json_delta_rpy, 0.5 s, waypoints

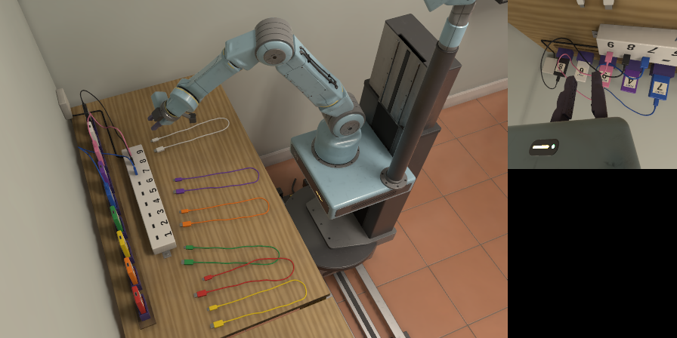R 626 -208 136, 56 -30 -77, -1 93 -37, 24. Base. Camera 727 872 1303, -23 -55 -80, -93 38 0

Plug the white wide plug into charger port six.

{"arm": {"position": {"x": -18.5, "y": 5.1, "z": -90.4}, "rotation": {"roll": 22.2, "pitch": 14.1, "yaw": -0.3}}, "base": {"forward": 0.0, "left": 0.1, "turn_left": 0.0}}
